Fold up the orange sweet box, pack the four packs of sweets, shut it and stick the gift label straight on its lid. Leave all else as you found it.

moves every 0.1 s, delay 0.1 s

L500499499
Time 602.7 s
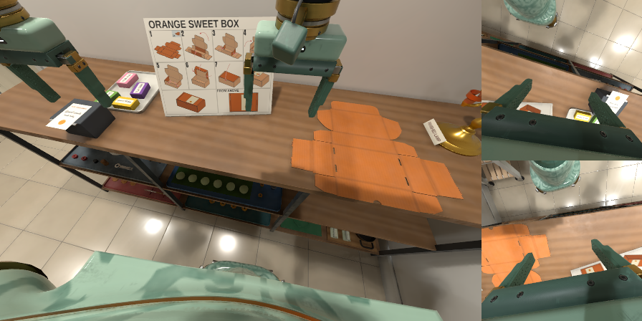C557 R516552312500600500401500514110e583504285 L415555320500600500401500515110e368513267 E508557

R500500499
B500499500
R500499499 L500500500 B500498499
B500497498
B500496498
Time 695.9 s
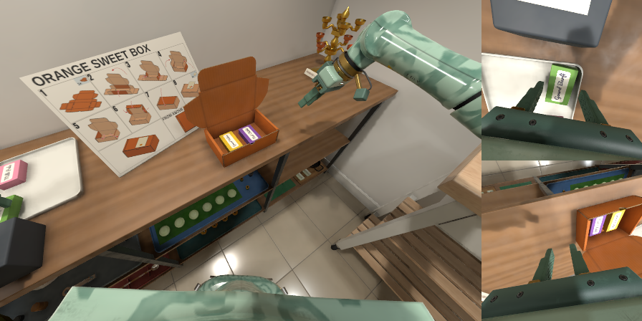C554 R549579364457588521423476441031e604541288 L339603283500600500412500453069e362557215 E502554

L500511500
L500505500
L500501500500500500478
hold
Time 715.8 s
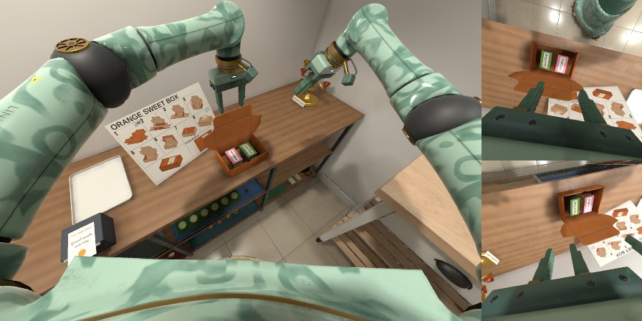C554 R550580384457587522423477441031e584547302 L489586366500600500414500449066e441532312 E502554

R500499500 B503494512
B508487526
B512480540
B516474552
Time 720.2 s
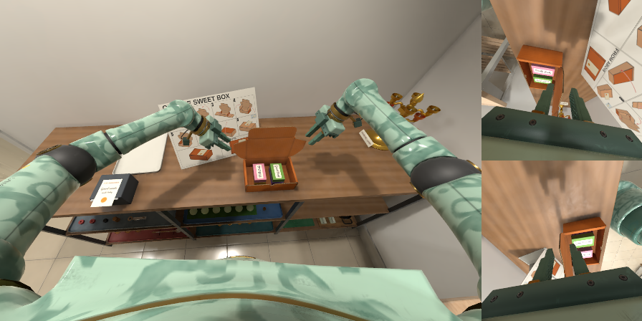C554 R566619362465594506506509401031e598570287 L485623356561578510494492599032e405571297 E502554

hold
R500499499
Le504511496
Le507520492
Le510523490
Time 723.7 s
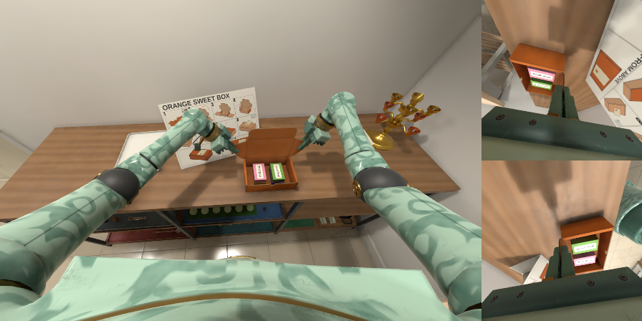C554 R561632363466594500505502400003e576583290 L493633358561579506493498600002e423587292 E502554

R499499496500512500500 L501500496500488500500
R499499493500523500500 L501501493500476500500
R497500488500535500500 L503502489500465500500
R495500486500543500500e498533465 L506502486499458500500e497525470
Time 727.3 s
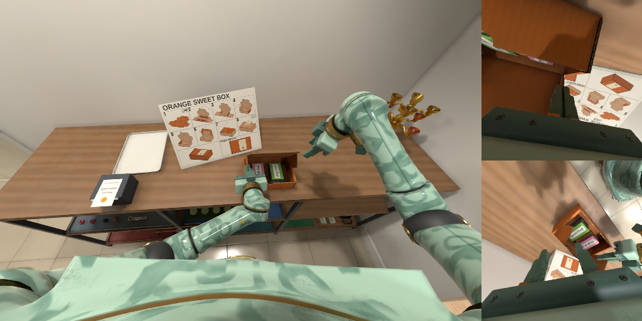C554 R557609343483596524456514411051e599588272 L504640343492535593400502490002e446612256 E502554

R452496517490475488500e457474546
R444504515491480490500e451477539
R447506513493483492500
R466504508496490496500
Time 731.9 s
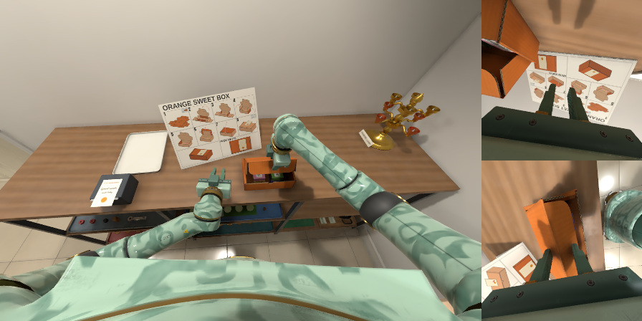C554 R530631341499597523503523403039e580593280 L473634335507535593400496509024e410609250 E502554

R501520489522500502500 L436497482506509520500e438462487
R501518492520500501500 L437498478507509523500e445458485
R500516494518500501500 L438499476507509523503e451455484
R500514496515500501500 L438500476507509523500e457452485
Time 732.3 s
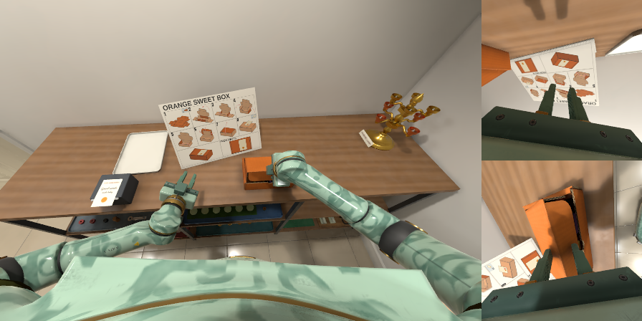C554 R530639337497585552502552415038e588600265 L446632328510529595408465521024e383593246 E502554

R501510496505499500500 L438500475507509524500e464451487
R501506495490498498500 L437499475507509524500
R501503494478498497508 L437499476507509523500
R501503491473499498500 L439500476507509523500
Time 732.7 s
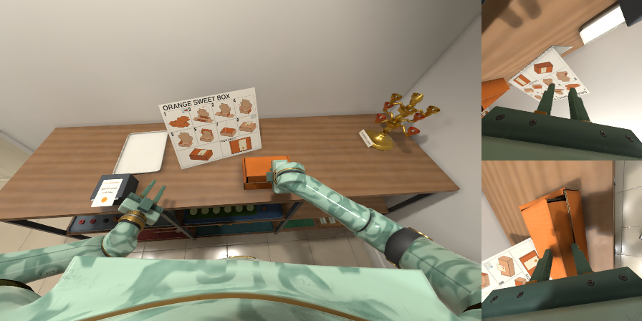C554 R531643335497586551504551414038e590601261 L420632317514524596429435527027e367572240 E502554

R501505491475500499521 L439500475507509523500
R500509493482500499500 L438499474507510523500
R500511495490500499500 L439499475507510523503
R500512497 L440499475507509523500
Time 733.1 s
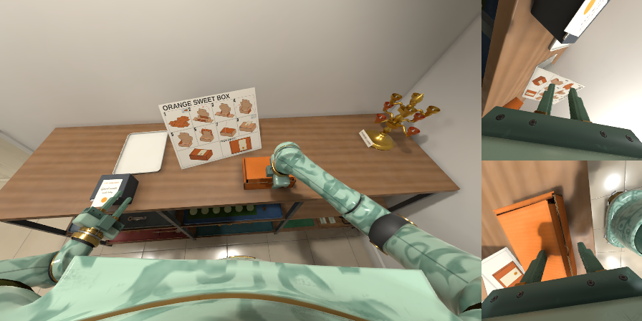C554 R531645331498597523506523403060e584599268 L393632306521521595460413528027e361555238 E502554

R500511498 L440500475507509523500
R500510499 L439500474507509523500
R500507499 L453500480505507518500
R500504499 L477500491503503509500
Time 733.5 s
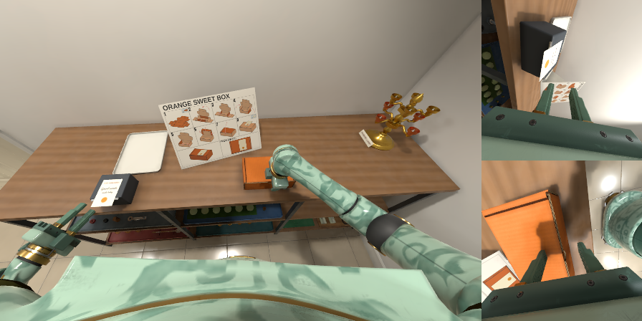C554 R531650331499598521505521402060e583600268 L368632296528520594494403522030e360550237 E502554

L494500498
hold
L501500500500499500500
hold
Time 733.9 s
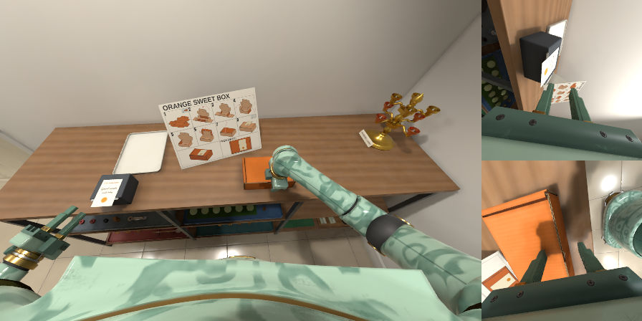C554 R531650331499598521505521402060e583600268 L364632294529519594499402521030e360551236 E502554

hold
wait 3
L501500501
hold
hold
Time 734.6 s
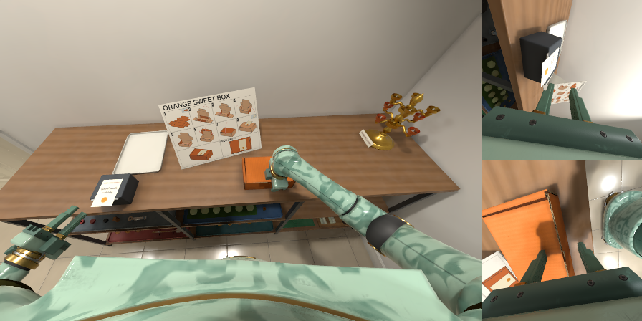C554 R531650331499598521505521402061e583600268 L365632295528520594499402521030e360551236 E502554

hold
R501493499 L501511502504500500500
R501486499 L502522505508500501500
R500482500 L502527508510499501500
R500482500 L502524509509499501500
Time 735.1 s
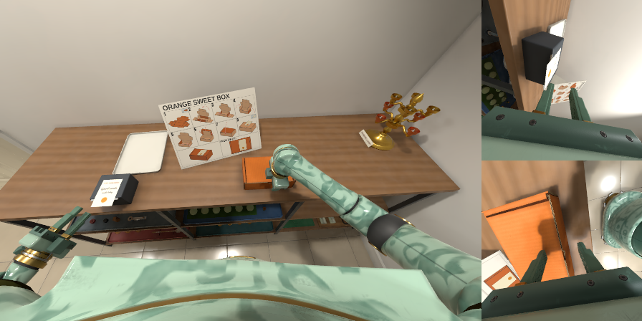C554 R531647331498598521506521402060e583600268 L365637296529514595499401515030e361559235 E502554

R503481504499500501500 L504517512506500501500
R506481509497500502495 L505510515503500500500
R510485517495500503500 L505505516
R514490524494499504486 L504502514500499500490
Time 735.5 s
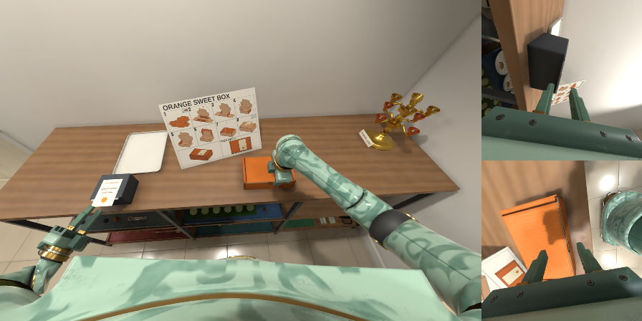C554 R532639332497598519505519402055e585597271 L366645301529505596500400505030e367573235 E502554

R515492527493499505500 L502501509
R516492527493500505487 L501500503499500500480
R516492527494500505500
R516492527494499505472
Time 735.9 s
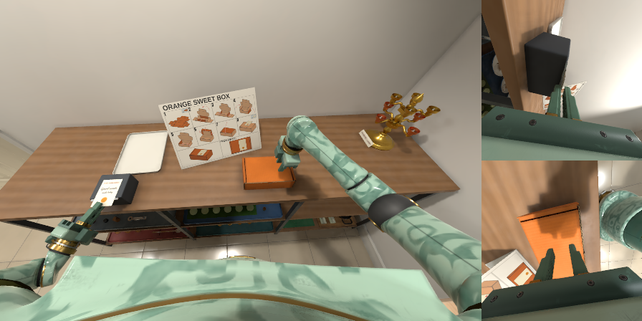C554 R538636343490599509505510401028e584592279 L368646305528505596499400505000e368574236 E502554

R516492527494499505500 L499497496
R514492526494500504500 L499494494
R509495516497500502500 L498493492
L497491492
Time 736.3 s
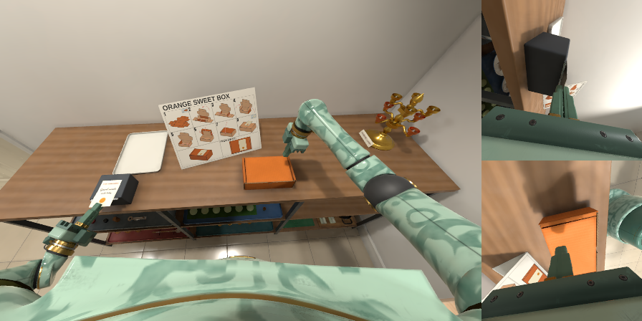C554 R545632355483599499506500400000e581584287 L367644304528506596500400506000e367573236 E502554

R501499500 L498483491498500500500
L500474490495500500500
L512472493494500500500
L526477498495500499500
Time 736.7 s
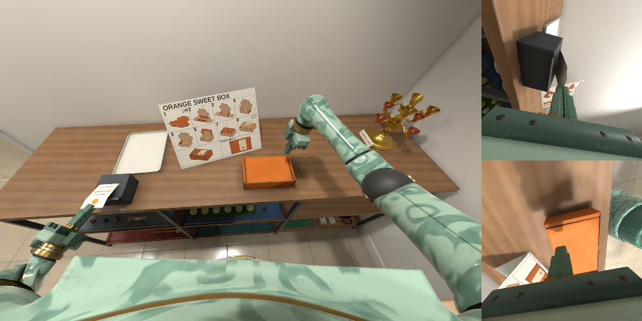C554 R545632356483598499506500400000e580583289 L367637300528509596500400510000e363562235 E502554

L541487505
L551496510499501500500
L555500513
L555501513
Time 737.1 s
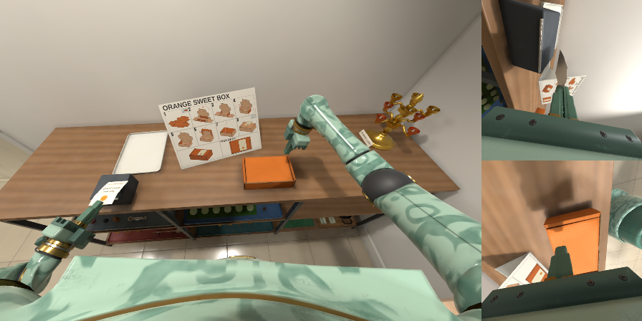C554 R545632356483599499506500400000e580583289 L382631301527514595499401515000e360553237 E502554

L556501512e504517504
L556501512
L556501513499501500500
L556501512
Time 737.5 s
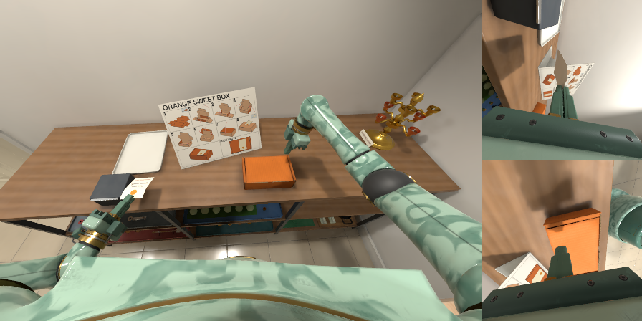C554 R545632356483599499506500400000e580583288 L406631307528514595499401514000e362560238 E502554

L556501512
L556501512
L555501512
L556500512499500499500e523535510
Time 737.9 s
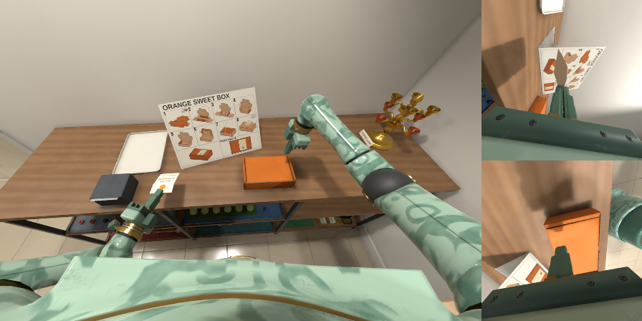C554 R545631356483599499506500400000e580583289 L430632312528514595499401515000e368574239 E502554

L556501512
L555501512499501500500
L555501512
L555501512
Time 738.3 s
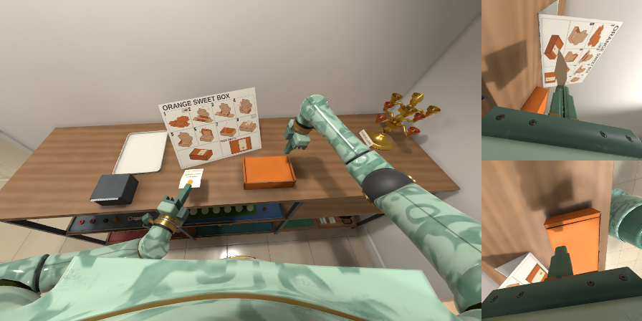C554 R545632356483599499506500400000e580583288 L453633317528514595499401515000e379590243 E502554

L555500511499500500500e540529515
L555500511e542526516
L555501511e545523515
L555501512499501500500e547520514
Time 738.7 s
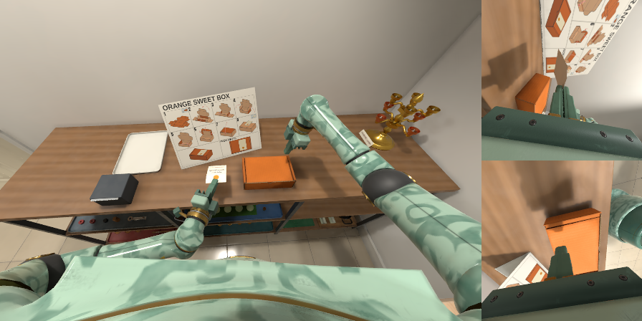C554 R545632356483599499506500400000e580583289 L477633323528515595499401516000e397603249 E502554

L555501512e549516514
L555501511e550513514
L555501511499500500500e552509514
L555501511e553505512
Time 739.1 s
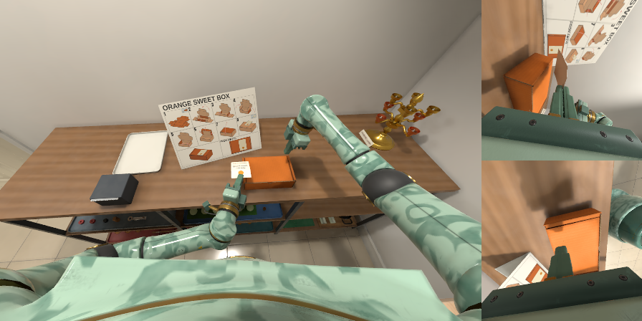C554 R545632356483599499506500400000e580583289 L501633328528515595499401516000e418610255 E502554

L554500511e553500512
L550500510499500500500
L531501506
hold
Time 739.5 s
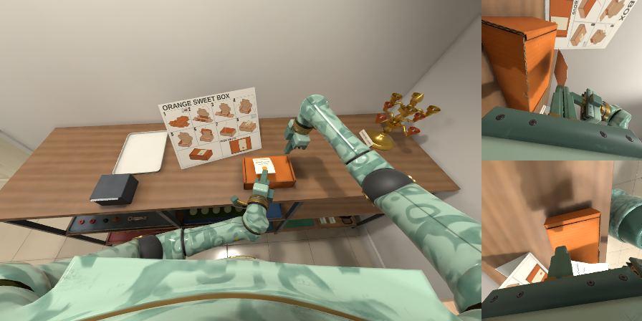C554 R545632356483599499506500400000e580583288 L524634333528516595499401516000e441611260 E502554

L499501500
L498500499499501500500
hold
hold
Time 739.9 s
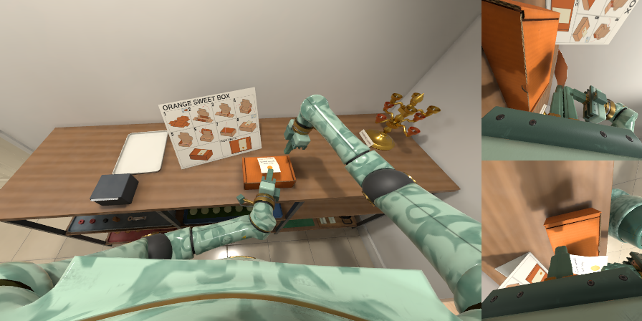C554 R546632356483599499506500400000e580583288 L527634333528516594499402517000e444610260 E502554

L500500500
hold
R494503500 L501505500
R483510500 L503515501498500500500
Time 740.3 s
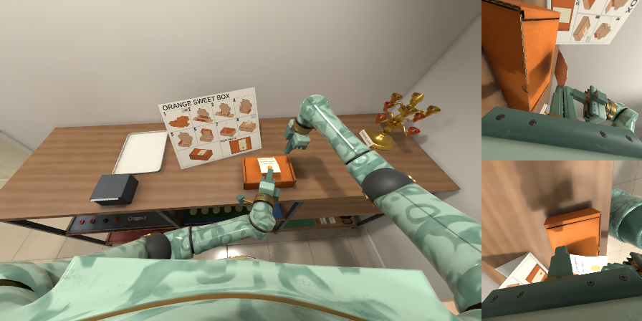C554 R545632356483599499506500400000e580583288 L527634333529517594499402518000e444610260 E502554

R474514500 L503520501497500499500
R471515501500501500500 L502519500497500499500
R471515501 L501517500497500500500
R472515500 L501514499496501500500
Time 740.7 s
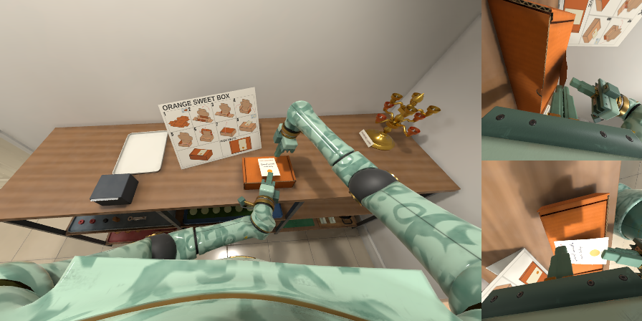C554 R535638357483598499505500400000e573584290 L528642334529520594499402521000e447610260 E502554

R478517500 L500510499
R488519500 L499505500499500500500
R495518500
R499514500
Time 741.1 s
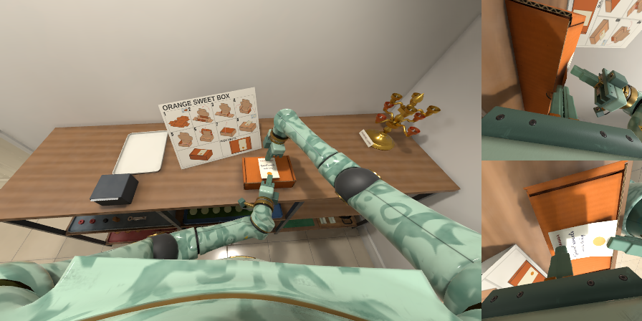C554 R527646357483598499505500400000e565585291 L528646334529523593499403524000e448610260 E502554

R499508500 L500498500500500500510
L500497500500500500509
L499496496
L496495490
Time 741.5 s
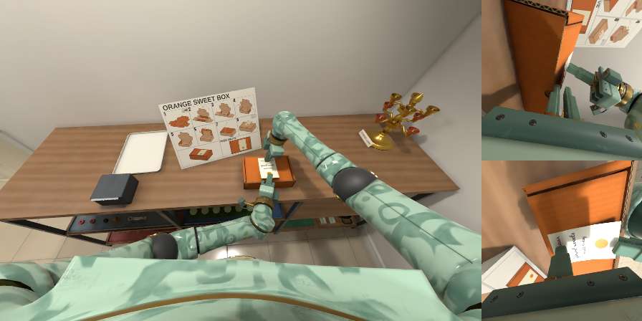C554 R527647358483599499505500400000e564585291 L528645334529522593499403524008e448610261 E502554

R500502495 L495494485500500500504
R500494488 L494494484
R500491481 L488493487499502500504e479503495
R501496475 L475488492496505500500e461500502
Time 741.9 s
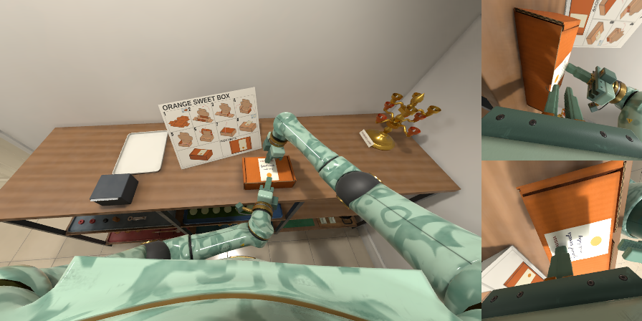C554 R527646354483599499505500400000e566587289 L526642327530523593499403525017e444612256 E502554

R501505478 L465486497495507500505e448496506
R500511489 L462485499495509500500e445491508
R500511498 L462485499495509500504e445487509
L462485499494509500500
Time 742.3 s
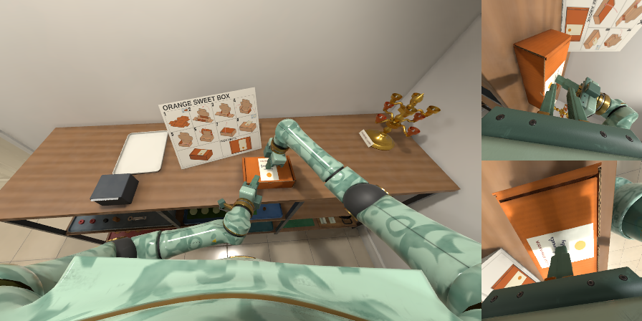C554 R527647348483598500505500400000e571592284 L511637326540530587503405532026e424611258 E502554

R501503495 L462486500494509500505
R501495487 L462485501495509500500
R502493478e512510486 L470487499496507500500
R502495475 L486493498
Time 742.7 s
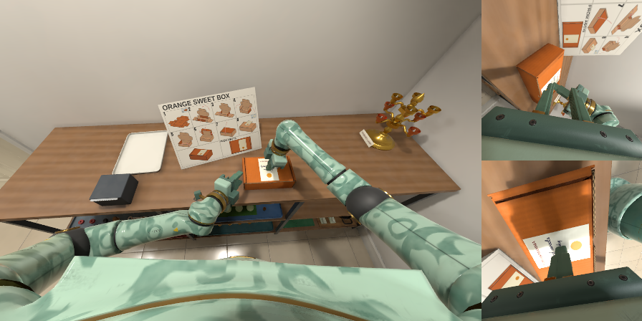C554 R527646344483599500505500400000e573592282 L495630325550537578508408539030e402601261 E502554

R501504480 L497498500
R501511491
R500511498
hold
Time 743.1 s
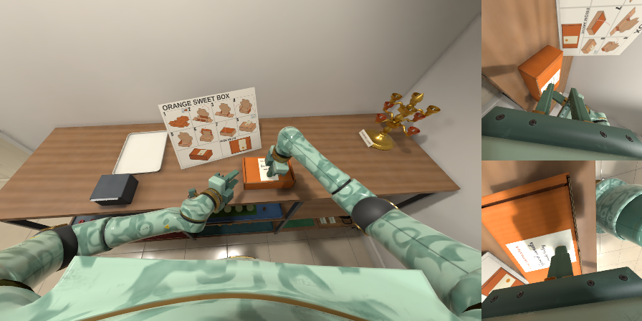C554 R528648338483598500505501400000e576596277 L493630325551538577508409540030e397598263 E502554

R500499499 L500500500
R500486499
R507472500500500500510
R520465500500500500509
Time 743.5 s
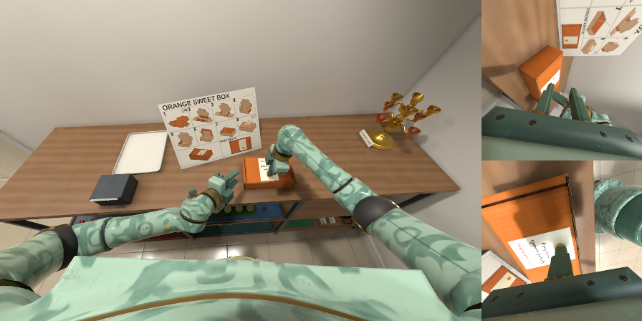C554 R528644338483598499505500400000e577596277 L493630325551538577508409540030e397598262 E502554

R533468500499500500519
R543474501
R548477501499500501514
R549478501e530487492
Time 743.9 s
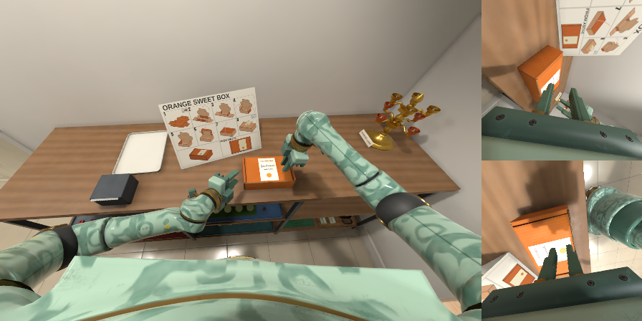C554 R543632338483599499505500400030e588591278 L493630325551538577508409540030e397598262 E502554

R538482501500500500500
R519491500
hold
hold
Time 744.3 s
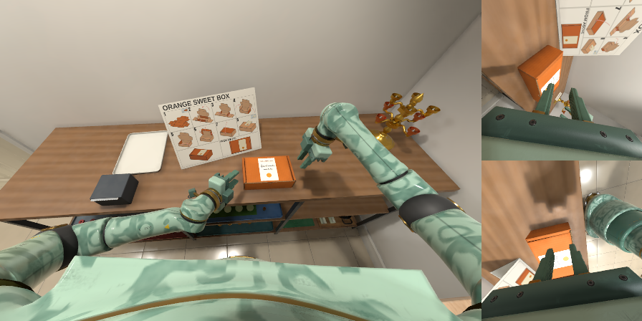C554 R555626338482598499505500400030e597586275 L493630325551538577508409540030e397598262 E502554

hold
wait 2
R500501500
hold
R500500500
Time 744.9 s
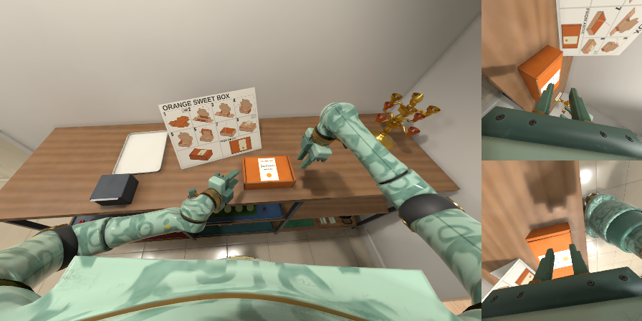C554 R555626338482598499505500400030e597586275 L493630325551538577508409540030e397598262 E502554

hold
hold
hold
hold
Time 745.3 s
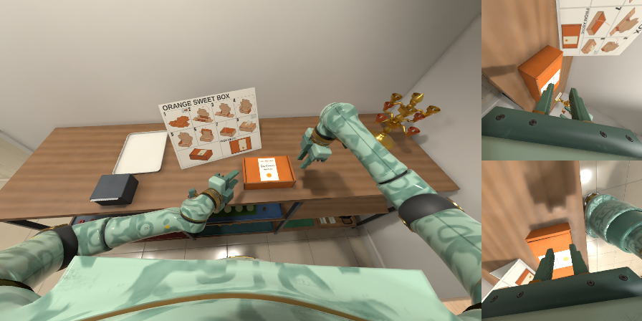C554 R555626338482598499505500400030e597586275 L493630325551538577508409540030e397598262 E502554

hold
hold
hold
hold
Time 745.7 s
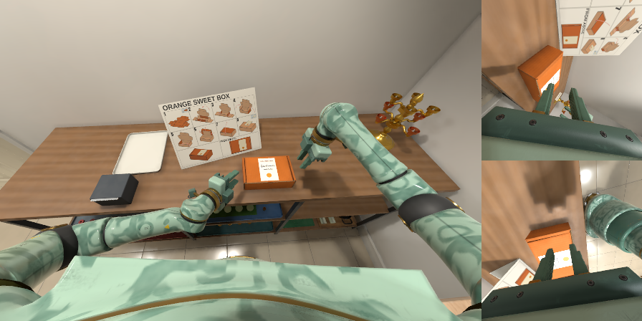C554 R555626338482598499505500400030e597586275 L493630325551538577508409540030e397598262 E502554

done
